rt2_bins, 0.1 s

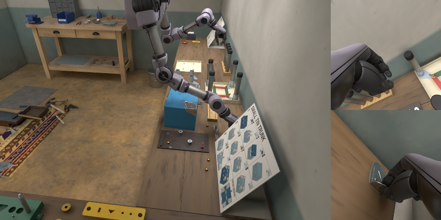R 542 -327 822, 12 -20 -97, 99 6 11, 0, tips 15 42 124, 21 53 126, 5 53 125, -11 40 64, -27 38 58. L 461 359 1122, 5 1 -100, -99 -9 -5, 6, tips 16 -36 125, 21 -58 125, 5 -57 125, -11 -40 66, -27 -38 59. Base. Camera 286 -1348 1623, -11 83 -55, 99 13 0

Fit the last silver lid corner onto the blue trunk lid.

0 128 128 129 128 128 128 255 128 129 128 127 127 128 128 128 128 128 128 126 128 128 128 128 126 128 126 126 128 232 127 129 128 128 127 129 128 126 129 128 128 128 128 128 128 128 128 128
